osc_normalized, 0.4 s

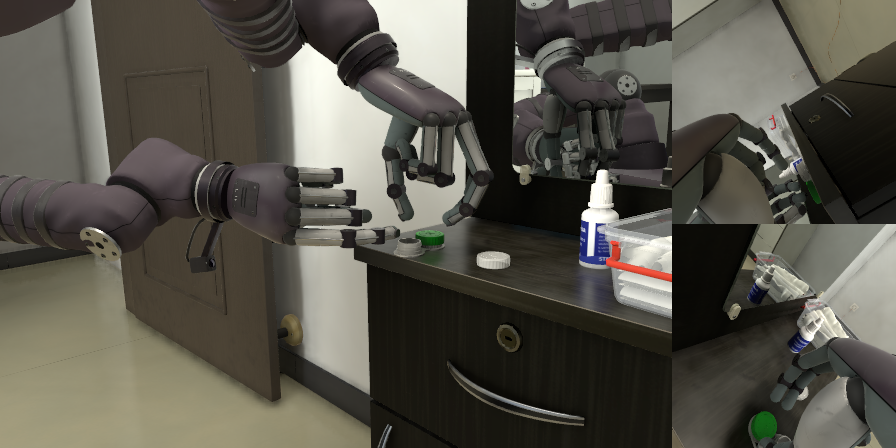R 671 -413 663, 2 -1 -100, 4 -100 2, 36, tips 14 16 140, 24 67 141, 6 67 140, -9 32 70, -22 31 63. L 638 -362 650, 74 -66 -14, 67 74 1, 43, tips 15 -1 139, 15 -83 141, 7 -35 80, -9 -32 70, -22 -32 63. Camera 92 -680 789, 81 54 -21, 55 -84 -4

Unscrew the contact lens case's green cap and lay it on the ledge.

[0.004, 0.001, -0.037, -0.009, -0.011, -0.044, 0.37, 0.000, 0.000, 0.000, 0.000, 0.000, 0.000, 0.000, 0.000, 0.000, 0.000, 0.000, 0.000, 0.000, 0.000, 0.000, 0.000, 0.000, 0.000, 0.000, 0.000, 0.000, 0.24, 0.000, 0.000, 0.000, 0.000, 0.000, 0.000, 0.000, 0.000, 0.000, 0.000, 0.000, 0.000, 0.000, 0.000, 0.000]
